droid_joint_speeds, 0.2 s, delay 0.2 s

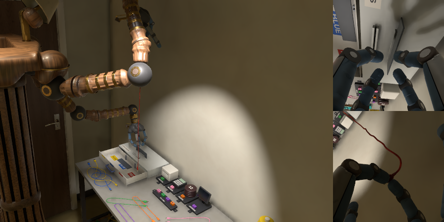R joints 53 101 -30 108 97 -111 59, 597 -261 1040, 58 25 -78, 81 -7 58, 4, tips 0 -11 163, 116 0 177, 0 12 163, -116 0 177. L joints -11 32 5 60 15 -86 -118, 778 60 152, 5 -30 -95, 56 80 -22, 34, tips 0 27 179, 26 0 179, 0 -27 179, -27 0 179. Torso joints 677. Base. Camera -294 -1619 1277, 57 72 -38, 80 -60 6

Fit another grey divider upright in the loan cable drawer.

[0.00, 0.00, 0.00, 0.00, 0.00, 0.00, 0.00, 1.00, 0.000, 0.000, 0.000, 0.000, 0.000, 0.000, 0.000, 0.000, 0.000, 0.000, 0.000, 0.000, 0.04, 0.15, -0.03, -0.26, 0.05, 0.01, -0.27, 0.83, 0.000, 0.000, 0.000, 0.000, 0.000, 0.000, 0.000, 0.000, 0.000, 0.000, 0.000, 0.000, 0.000, 0.000, 0.000, 0.00]
